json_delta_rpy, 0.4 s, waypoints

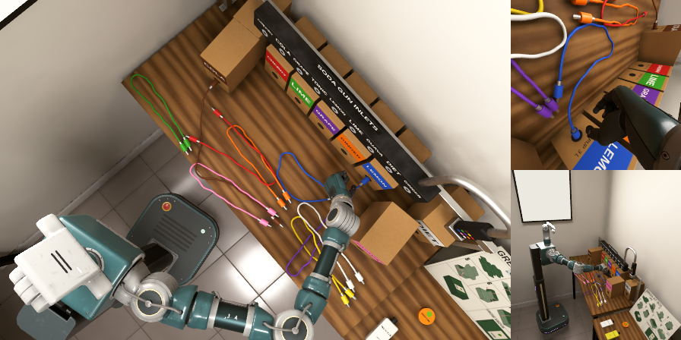R 610 -461 93, 63 -41 -66, 17 90 -39, 16, tips 15 25 124, 15 68 125, 7 44 74, -10 40 66, -22 39 60. Base. Camera 384 -238 1338, 7 4 -100, 56 -83 1

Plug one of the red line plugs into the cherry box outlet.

{"arm": {"position": {"x": -56.5, "y": 22.2, "z": 13.3}, "rotation": {"roll": 5.5, "pitch": -1.0, "yaw": -19.3}, "grip": 0.16, "thumb": {"thumb_x": 0.2, "thumb_y": 0.1, "thumb_z": 0.0}, "index": {"index_x": 0.4, "index_y": -0.2, "index_z": 0.2}, "middle": {"middle_x": 0.0, "middle_y": 0.0, "middle_z": 0.1}, "ring": {"ring_x": -0.1, "ring_y": 0.0, "ring_z": -0.5}, "little": {"little_x": 0.2, "little_y": 0.0, "little_z": 0.0}}, "base": {"forward": 0.2, "left": 0.0, "turn_left": 0.0}}
